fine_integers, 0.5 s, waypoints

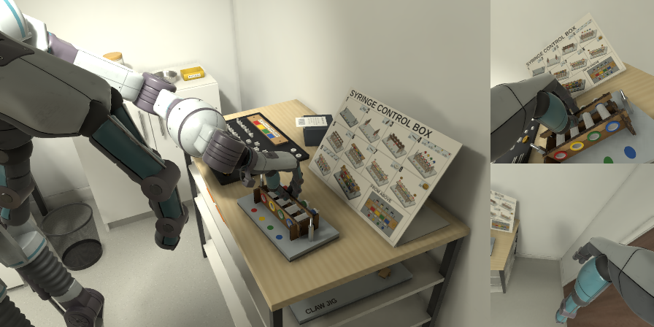R 591 -364 534, 0 0 -100, 100 0 0, 119, tips 21 -14 152, 30 130 154, 6 130 155. L 726 243 92, 21 17 -96, -77 -57 -27, 2, tips 21 -45 153, 33 -68 154, 9 -67 154. Base. Camera 769 -581 729, -16 82 -54, 99 15 -7
59089,-36395,53379,-22195,-22222,-29,11900,2127,-1358,15191,2995,12957,15361,573,13025,15452,72562,24254,9237,-25810,12998,-1628,184,2130,-4547,15259,3318,-6803,15421,922,-6740,15394,0,0,0

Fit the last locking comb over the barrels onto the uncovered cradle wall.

59082,-36395,53401,-22196,-22222,-29,11900,2124,-1353,15192,2996,12954,15362,572,13022,15453,72923,24544,8854,-27498,13831,-460,56,2089,-5202,15057,3274,-6457,15241,876,-6317,15207,-1,2,-1
